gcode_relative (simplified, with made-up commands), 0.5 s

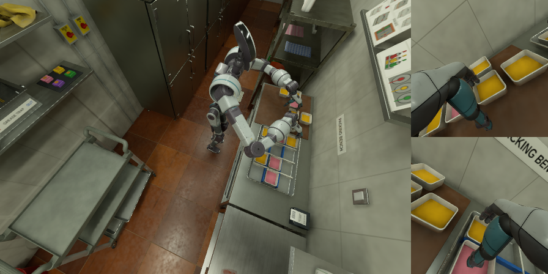R 696 -85 108, 0 0 -100, 100 -1 0, 108, tips 21 -6 153, 30 122 155, 5 122 154. L 665 245 109, 1 1 -100, -100 -1 -1, 107, tips 21 6 154, 30 -122 155, 6 -122 155. Base. Camera 157 -1013 1288, -15 44 -89, 93 37 3

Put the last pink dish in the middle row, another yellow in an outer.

T1 G91 G1 X20.2 Y118.7 Z-5.4 A-0.3 B-0.1 C0.4 S107.7
T2 G91 G1 X42.1 Y97.0 Z-5.9 A0.0 B0.0 C0.0 S107.3
